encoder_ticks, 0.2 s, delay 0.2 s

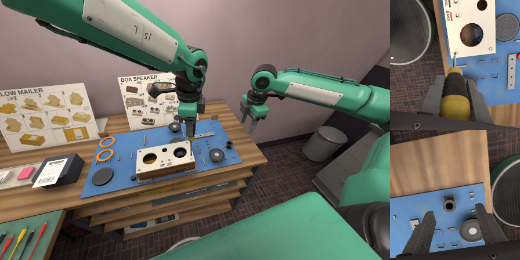R joints 101 73 -94 119 95 -93 141, 475 -376 180, 0 0 -100, -100 8 0, 55. L joints 145 -9 -127 97 -27 57 133, 452 -117 258, 0 0 -100, 93 -38 0, 29. Torso joints 581. Base. Camera 132 -29 575, 68 -23 -70, -32 -95 0
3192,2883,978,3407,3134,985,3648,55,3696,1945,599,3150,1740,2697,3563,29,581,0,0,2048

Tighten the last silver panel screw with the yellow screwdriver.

3192,2882,978,3406,3134,985,3648,55,3628,1971,641,3164,1630,2697,3447,0,580,0,0,2048
